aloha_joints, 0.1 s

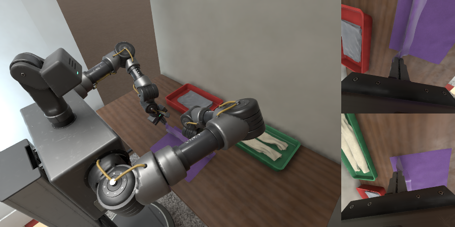R joints 100 18 -125 118 -60 -28 93, 505 -162 966, 37 0 -93, -93 -5 -37, 2. L joints 99 12 -123 119 -64 -28 -73, 489 131 967, 37 1 -93, -93 -5 -37, 2. Torso joints 834. Base. Camera 54 -508 1755, 45 58 -68, 73 -67 -9
[1.731, 0.216, -2.155, 2.081, -1.110, -0.489, -1.272, 0.02, 1.740, 0.318, -2.182, 2.061, -1.041, -0.485, 1.625, 0.02, 0.834, 0.000, 0.000, 0.000]

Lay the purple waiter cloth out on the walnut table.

[1.695, 0.200, -2.168, 2.103, -1.116, -0.514, -1.233, 0.01, 1.702, 0.318, -2.193, 2.092, -1.040, -0.525, 1.654, 0.00, 0.834, 0.000, 0.000, 0.000]
